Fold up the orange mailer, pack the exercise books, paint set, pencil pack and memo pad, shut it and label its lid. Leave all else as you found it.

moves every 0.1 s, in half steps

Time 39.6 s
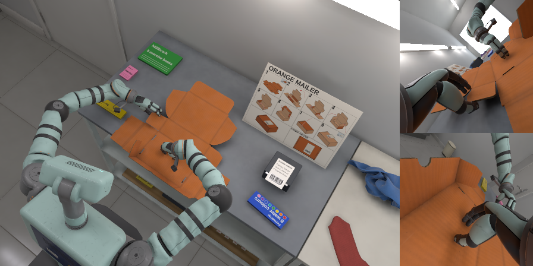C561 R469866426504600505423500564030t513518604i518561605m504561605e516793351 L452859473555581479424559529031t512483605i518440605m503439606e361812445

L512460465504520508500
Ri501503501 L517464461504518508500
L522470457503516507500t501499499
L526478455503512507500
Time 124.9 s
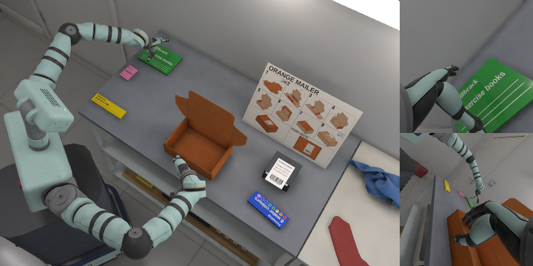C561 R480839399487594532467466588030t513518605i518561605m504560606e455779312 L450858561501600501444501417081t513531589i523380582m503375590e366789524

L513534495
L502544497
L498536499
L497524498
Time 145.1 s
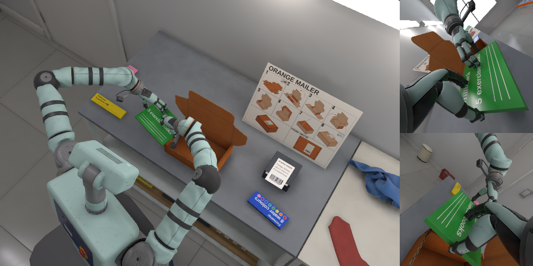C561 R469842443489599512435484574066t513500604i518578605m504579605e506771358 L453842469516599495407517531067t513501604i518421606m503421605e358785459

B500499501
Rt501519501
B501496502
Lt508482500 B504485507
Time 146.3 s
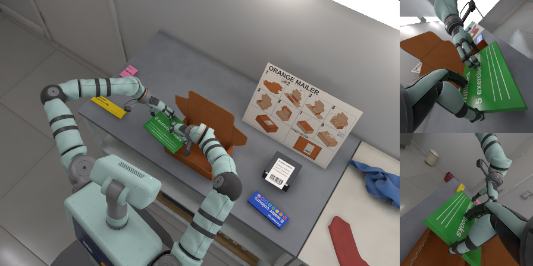C561 R479842436488599511430484569067t513499605i518578605m504579605e521771353 L461842460517598496405517525067t513500604i518421606m503421605e367785443

B500498501
B500497501
B501497501
B501496502
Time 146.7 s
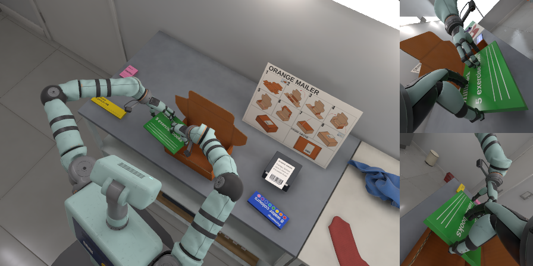C561 R480842434488599511430483569067t513499605i518578605m504579605e522771352 L462842459516599496405517525067t513500604i518421606m503421605e367785443

Lt508483501 B501496502
B501496502
B501495502
B501494503
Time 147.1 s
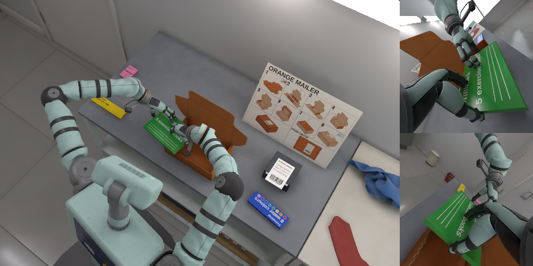C561 R480842434488599511429484568066t513499605i518578605m504579605e524771352 L462842459517598496404517524067t513501605i518421606m503421605e368785441

B501494503
B502493503
B502492503
B501492504
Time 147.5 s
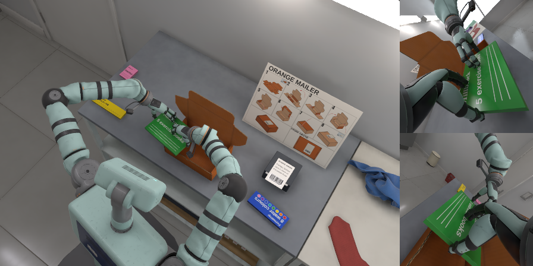C561 R482842433488599511428484568066t513499605i518578605m504579605e526771351 L464842457517599496404517523067t513501605i518421606m503421605e370785439

B502492504
Lt508482500 B502492504
B502491504
B502491504
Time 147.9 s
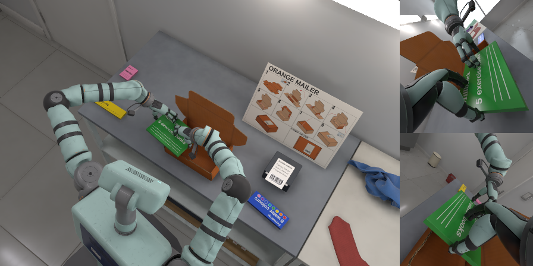C561 R484842432488599511427484567066t513499605i518578605m504579605e529771350 L465842456517599496404517522067t513501605i518421606m503421605e371785436

B502491504
B502490505
B502490505
B502490505
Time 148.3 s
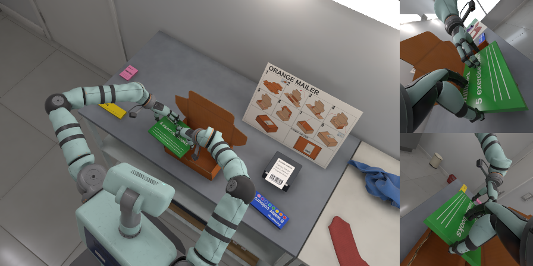C561 R486842430487599511427484566066t513499605i518578605m504579605e532771350 L467842454517599497404517521067t513501605i518421606m503421605e373785433

B502490505
B502490504
B502490504
B503489505
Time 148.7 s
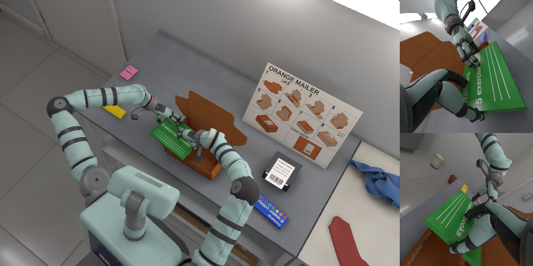C561 R488842429487599510426484565066t513499605i518578605m504579605e536771349 L469842452517599497403517519067t513501605i518421606m503421605e376785430

B503489505
B502490505
B502490505
B502490505
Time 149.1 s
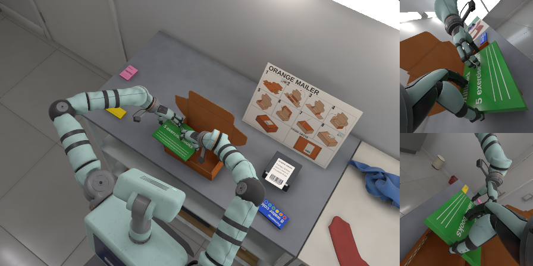C561 R491842427487599510425484564066t513499605i518578605m504579605e539771348 L471842450517599497403517518067t513501605i518421606m503421605e378785427

B502490505
B502490505
B502490504
B502490504
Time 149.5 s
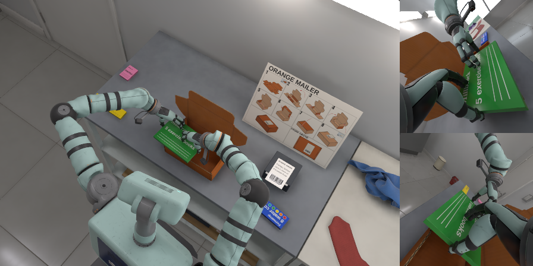C561 R493842425487599510424484562066t513499605i518578605m504579605e543771347 L473842448517599497403517516067t513501605i518421606m503421605e380785423

B502491504
B502491504
B502491504
B502492504
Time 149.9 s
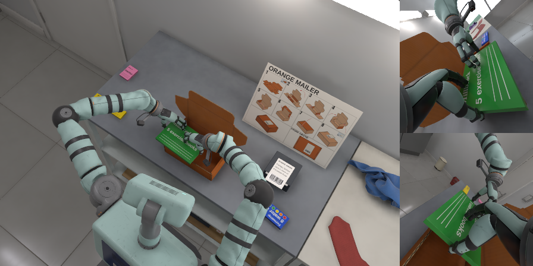C561 R495842424487599510423484562066t513499605i518578605m504579605e546771346 L475842447517599498403517515067t513501605i518421606m503421605e383785421

B502492504
B502492504
Lt507482500 B502493503
B501494503
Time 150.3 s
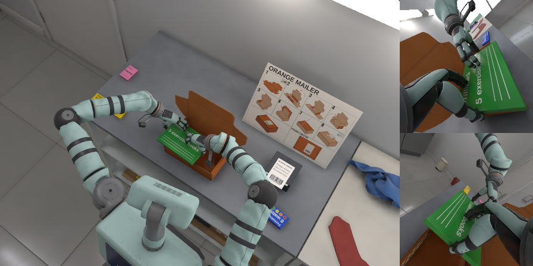C561 R497842423487599510422484561066t513499605i518578605m504579605e549771346 L477842446517599498402517514067t513501605i518421606m503421605e384785418

B501494503
B501494503
Lt508483500 B501495502
B501496502
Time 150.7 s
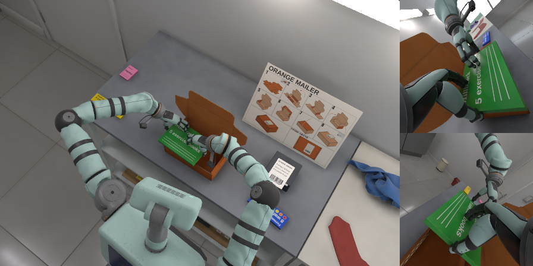C561 R498842422487599510422484560066t513499605i518578605m504579605e550771345 L477842444517599498402517513067t512500604i518421606m503421605e386785417

B501496502
B501496502
B501497501
hold
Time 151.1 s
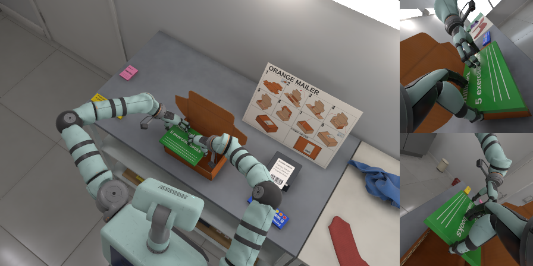C561 R499842422487599510421484560066t513499605i518578605m504579605e552771345 L478842444517599498402517513067t512500604i518421606m503421605e387785416

B500499501
B500499501
B500498501
Lt509482500 B502491504
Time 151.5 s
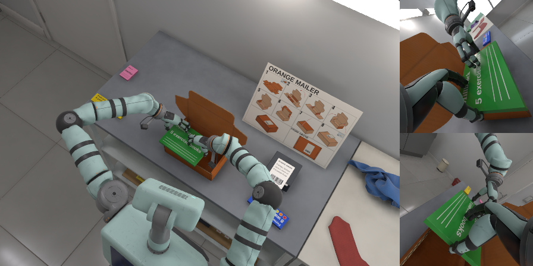C561 R499842422487599509421484559066t513499605i518578605m504579605e552771345 L478842444517598498402517512067t512500604i518421606m503421605e387785415

B505478510
B507468515
B507467515
Rt501521500 Lt509483501 B506476511
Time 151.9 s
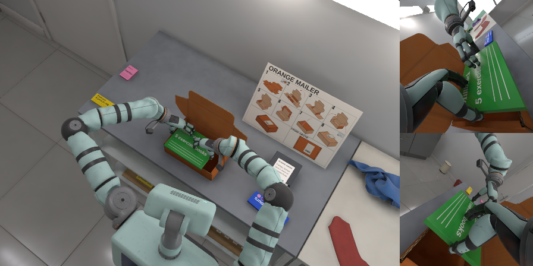C561 R506842418486599509419483556066t513499605i518578605m504579605e562771343 L485842439517599499402517509067t512500604i518421606m503421605e394785407

B503490505
hold
hold
hold
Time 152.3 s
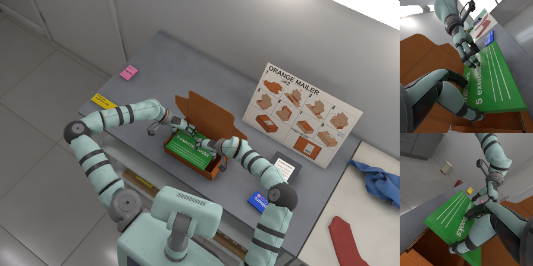C561 R506843418487599509418484556066t513499605i518578605m504579605e563771344 L484843439517598499402518508067t513501605i518421606m503421605e395785405

hold
hold
Lt508482500
hold
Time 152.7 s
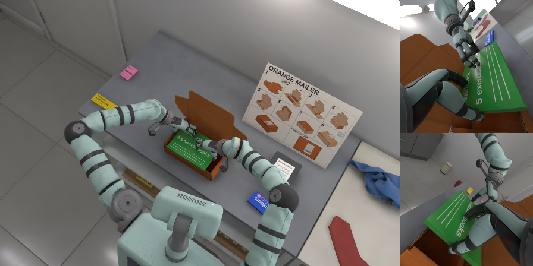C561 R508842417486599509419483556066t513499605i518578605m504579605e564771344 L486842438517599499402517508067t513501605i518421606m503421605e395785406

hold
hold
R504494512 L517494504
R512494525 L528492516
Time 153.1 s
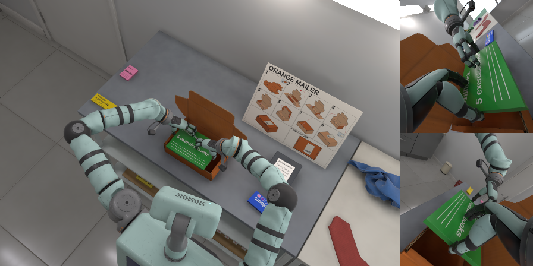C561 R507842419486599509418484556067t513499605i518578605m504579605e563772344 L486842440517599499402517508067t513501604i518421606m503421605e396785406

R516496530 L530494523
R514496529 L526496522
R505506518 L518506512t509480501
R498518506503500502500 L512518501
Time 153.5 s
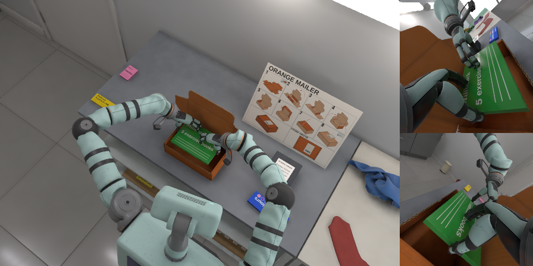C561 R511844425486599509418484556067t513499605i518578605m504579605e562777346 L490844445517599498402517508068t512502604i518421606m503421605e401787410

R494530501 L509530494
R496540499 L508538491
R496544499 L507544493t509479500
R493544500t501522500 L507544493t509478500
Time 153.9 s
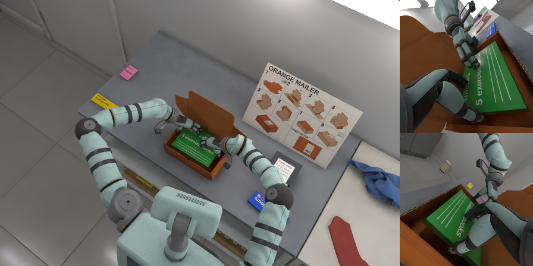C561 R512853425486598510419483555067t513499604i518578605m504579605e563783348 L490853446517599499402517508069t512503604i518421606m503421605e402791412

R493544500 L506544492
R494540498 L506542492
R496528499 L509528494t509478500
R496516502 L511514495
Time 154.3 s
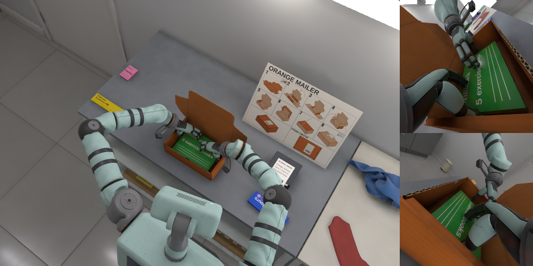C561 R512863425486599509419483555067t513499604i518578605m504579605e563790349 L490863446517599499402517508068t512502604i518421606m503421605e404795413

R496510502 L511510495e506526506
R494510501 L509510494e504526505
Rt502523500 Lt509478500e507514504
L509502494
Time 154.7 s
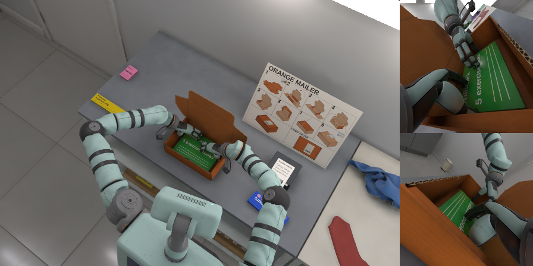C561 R512865425486599510419483556067t513499604i518578605m504579605e563792350 L491865446517599499402517508068t512501604i518421606m503421605e404798414

hold
hold
R499500497t501521501i500504500m500503500 L502500497t510482501i500497499m500497500
R503500495t501518502i500506500m500505500 L497500501t510485502i500495500m500494501
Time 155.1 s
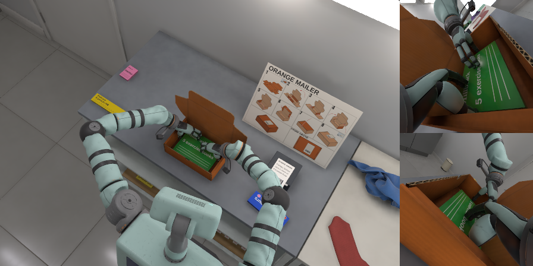C561 R513865425486599509419483556066t513500605i518579605m504579605e563792350 L490864446517599499402517508067t513500605i518421606m503420605e404798414

R501500496t501516502 Lt509487502
R497498498t501512501 L501498498t508490501i500498500m500498500
R496490499t501510501 L502490497t507491501
R497474498t501509501 L503474495t507493501
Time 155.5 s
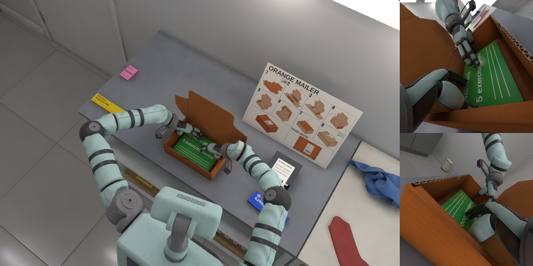C561 R513864425486599509419483555068t513503606i518584605m504584605e564792350 L490864447517599499402517507070t515499606i518417605m503416605e403798413

R493442496t500507501 L502442489t505494501
R490416491t500506501 L501416484t504494501
R487406484t500506500 L499404480t503494501
R488412485t500506500 L496412481t502494501
